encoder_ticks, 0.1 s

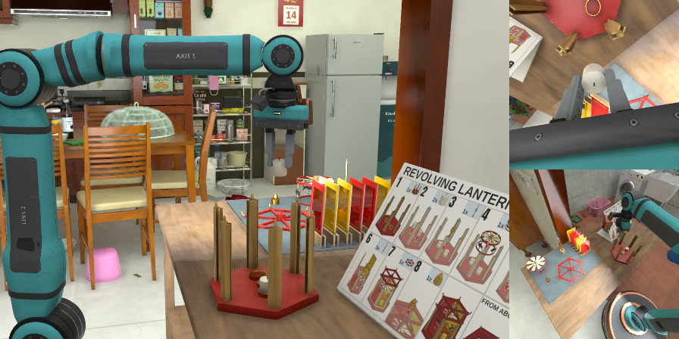R joints 21 -5 95 1 91 -70, 562 -191 259, -1 1 -100, -76 65 1, 29. Camera 124 -1265 491, 33 92 -21, 94 -33 1
2288,1986,3130,2055,3081,1248,29

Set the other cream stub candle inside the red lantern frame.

2360,1947,3191,2056,3053,1269,0
